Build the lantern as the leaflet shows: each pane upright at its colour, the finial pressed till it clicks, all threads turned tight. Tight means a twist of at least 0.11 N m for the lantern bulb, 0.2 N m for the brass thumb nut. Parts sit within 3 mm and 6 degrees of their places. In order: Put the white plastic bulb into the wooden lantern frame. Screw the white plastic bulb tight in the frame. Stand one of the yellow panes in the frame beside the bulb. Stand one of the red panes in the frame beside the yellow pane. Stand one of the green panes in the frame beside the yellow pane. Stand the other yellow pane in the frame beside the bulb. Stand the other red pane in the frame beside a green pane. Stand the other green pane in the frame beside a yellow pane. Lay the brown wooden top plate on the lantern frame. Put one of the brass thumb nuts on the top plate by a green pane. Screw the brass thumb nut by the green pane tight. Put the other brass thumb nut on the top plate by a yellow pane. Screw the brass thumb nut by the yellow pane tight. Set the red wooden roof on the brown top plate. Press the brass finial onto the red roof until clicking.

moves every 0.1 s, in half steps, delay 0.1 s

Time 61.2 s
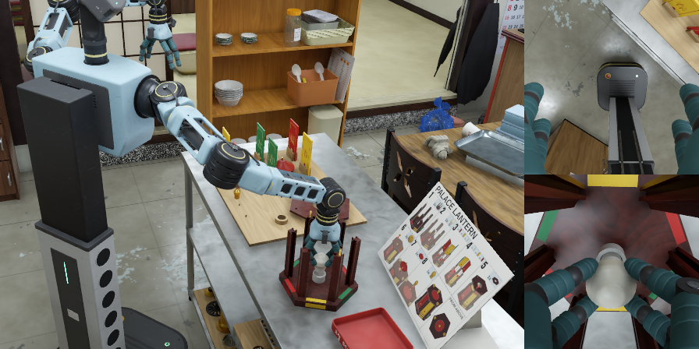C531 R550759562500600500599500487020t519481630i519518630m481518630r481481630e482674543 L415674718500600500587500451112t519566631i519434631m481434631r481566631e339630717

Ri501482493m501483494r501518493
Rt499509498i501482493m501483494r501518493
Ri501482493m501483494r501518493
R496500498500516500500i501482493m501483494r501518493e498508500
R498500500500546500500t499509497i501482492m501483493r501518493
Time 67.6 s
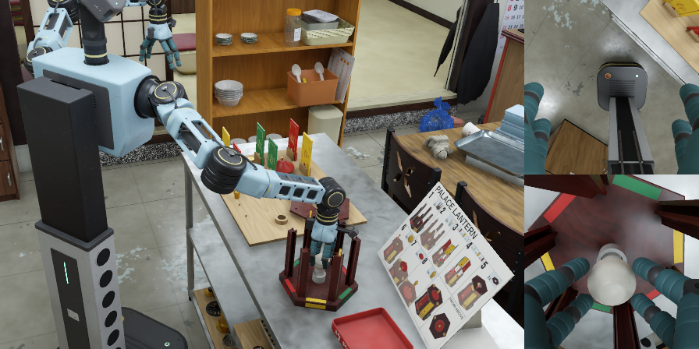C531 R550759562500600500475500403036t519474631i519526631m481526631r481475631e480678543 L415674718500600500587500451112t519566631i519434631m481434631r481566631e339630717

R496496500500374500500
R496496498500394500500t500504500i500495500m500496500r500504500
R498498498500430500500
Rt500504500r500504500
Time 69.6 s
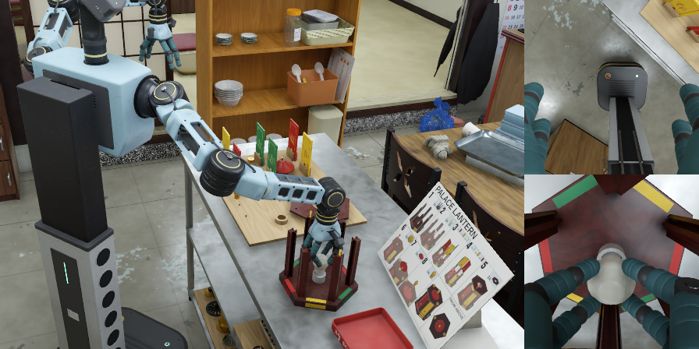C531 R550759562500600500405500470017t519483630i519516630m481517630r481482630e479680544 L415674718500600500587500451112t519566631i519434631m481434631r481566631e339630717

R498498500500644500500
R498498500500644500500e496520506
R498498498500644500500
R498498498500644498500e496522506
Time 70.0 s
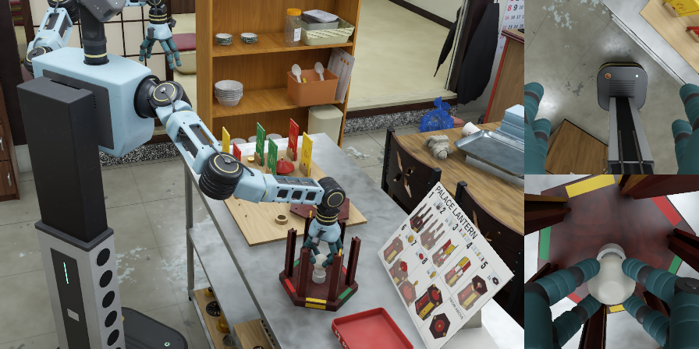C531 R550759562499600500414500550017t519483630i519516630m481517630r481482630e478682544 L415674718500600500587500451112t519566631i519434631m481434631r481566631e340630717

R498498498500644498500
R498498500500642500500e494522508
R498498498500642500500
R498498498500644500500e494524510
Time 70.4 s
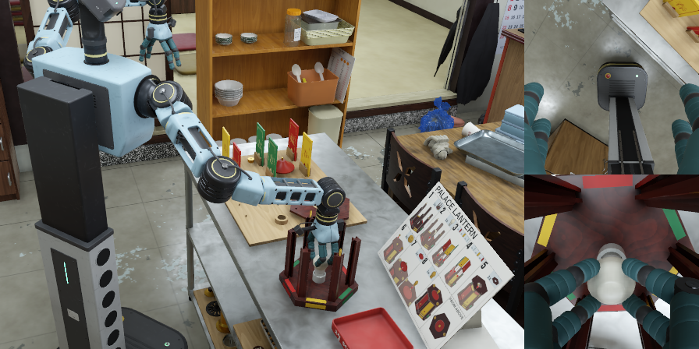C531 R550759562500600500478500598017t519483630i519516630m481517630r481482630e477686545 L415674718500600500587500451112t519566631i519434631m481434631r481566631e339630717

R498496498500644500500
R498496498500642498500e494526510
R498498498500628498500
R498498498500608498500
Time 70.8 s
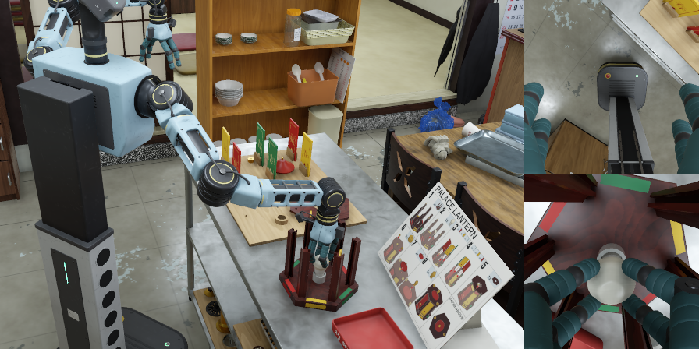C531 R550759562500600500557500582017t519483630i519516630m481517630r481482630e476689546 L415674718500600500587500451112t519566631i519434631m481434631r481566631e339630717

R496496500500572500500
hold
Rt500506498i500488496m500488496r500513495
Rt500504498i500491497m500491497r500510496
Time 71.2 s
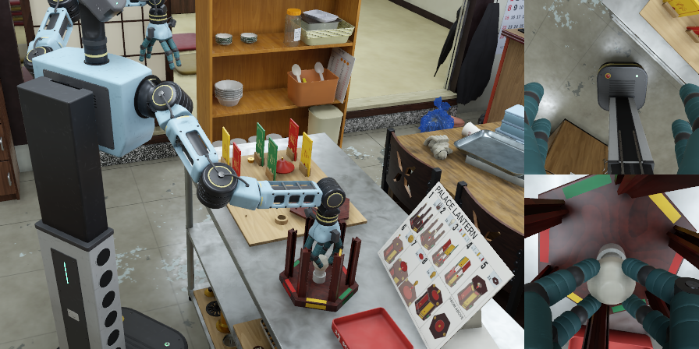C531 R550759562499600500584500554017t519483630i519516630m481517630r481482630e476691547 L416674718500600500587500451112t519566631i519434631m481434631r481566631e339630717

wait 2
Rt500502500i500495499m500495499r500506499
Rt500500501i500499500m500499500r500501500
Rt500498500i500502500m500502500r500498500
R496498498500494500500t500496500i500504500m500504500r500496500
R498498498500470500500t500495500i500504500m500504500r500496500e502500502
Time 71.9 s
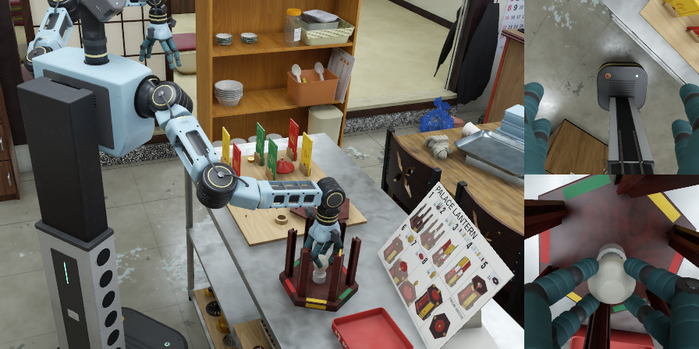C531 R550759562500600500584500554021t519481630i519519631m481520630r481480631e476691547 L415674718500600500587500451112t519566631i519434631m481434631r481566631e339630717

R498498500500438500500t500497500
R498498500500404500500i500502500m500502500
R498498500500380500500t500498500i500503500m500502500r500498500e504480492
R498498500500368500500t500497501i500503500m500502500r500498500
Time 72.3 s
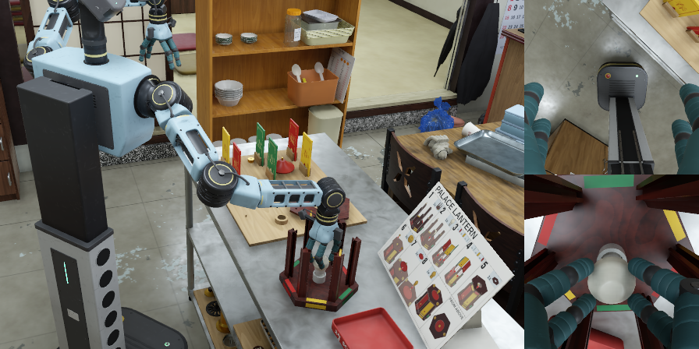C531 R550759562500600500559500581028t519478630i519522631m481523630r481477631e476690546 L415674718500600500587500451112t519566631i519434631m481434631r481566631e339630717

R498498500500362500500i500503500m500502500r500498500e506482494
R496498500500360500500
R498498500500358500500i500502500r500498500e508482496
R498498500500358500500m500501500
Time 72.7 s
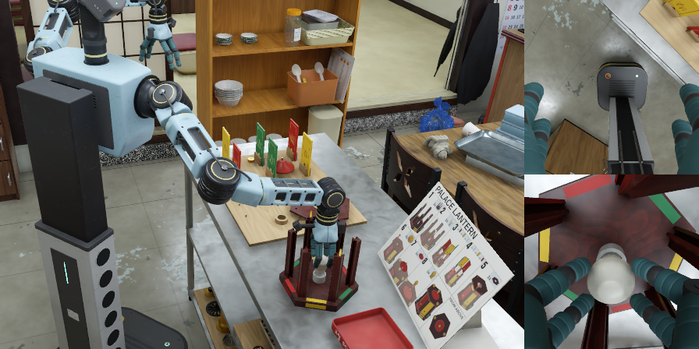C531 R550759562500600500484500599034t519475631i519525631m481525630r481475631e477687545 L415674718500600500587500451112t519566631i519434631m481434631r481566631e339630717

R498498498500360500500t499499500e506482496
R496498498500360500500
R496498500500360500500e504484496
R496498500500358500500
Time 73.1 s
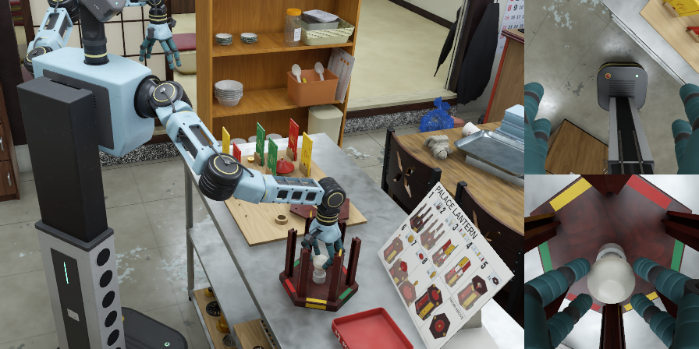C531 R550759562500600500417500556036t518474631i519526631m481526630r481474631e478683544 L415674718500600500587500451112t519566631i519434631m481434631r481566631e339630717

R498498500500358500500e504486498
R498498500500358500500
R498498500500360498500e504490498
R496498498500360498500
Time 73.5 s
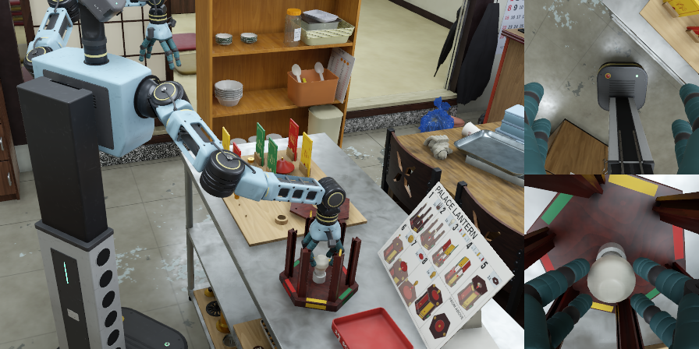C531 R550759562500600500403500478036t518474631i519526631m481526631r481474631e479680544 L415674718500600500587500451112t519566631i519434631m481434631r481566631e339630717

R496498498500360500500e500490498
R498498500500358500500
R498498500500358500500e508494502
R498498500500358500500
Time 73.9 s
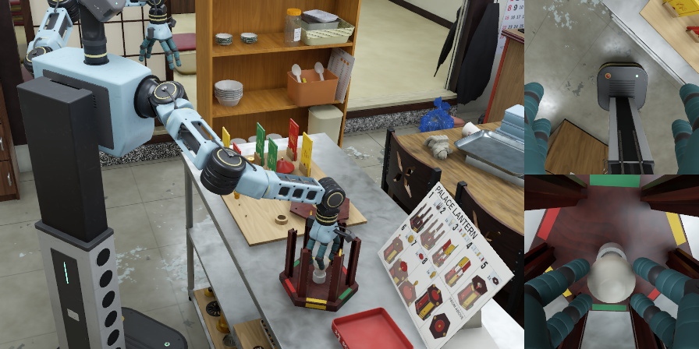C531 R550759562500600500449500414036t518474631i519526631m481526631r481474631e480678543 L415674718500600500587500451112t519566631i519434631m481434631r481566631e339630717

R498498500500362500500e502494500
R496498500500374500500
R498498500500394500500t500505500i500496500m500496500r500504500
R496498498500430500500
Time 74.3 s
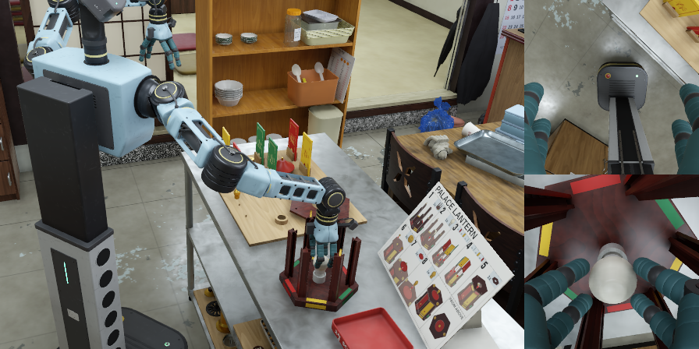C531 R550759562500600500523500403036t518474631i519526631m481526631r481474631e480677543 L415674718500600500587500451112t519566631i519434631m481434631r481566631e339630717

Ri500496500r500504500
Rt500504500i500496500m500496500r500504500
R498498500t500504500i500496500r500504500
Ri500496500m500496500r500504500
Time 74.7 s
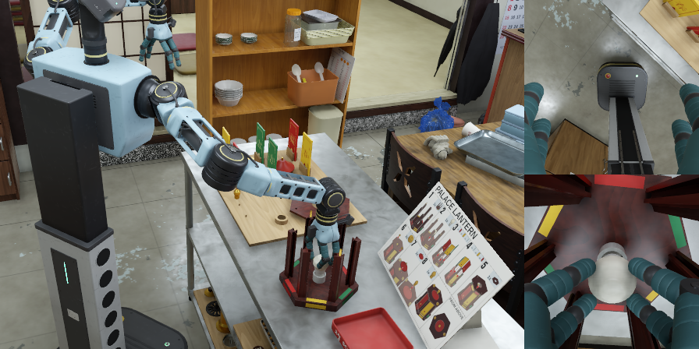C531 R550759562500600500545500410026t518480631i519522631m481521630r481479631e481676543 L415674718500600500587500451112t519566631i519434631m481434631r481566631e339630717

R498498500500506500500t500503499i500495499m500496499r500504499
R498498500500532500500t500506498i500490497m500491497r500508497e498508502
R498498500500562500500t500508497i500487496m500488496r500511496
R498498500500596498500e494510500
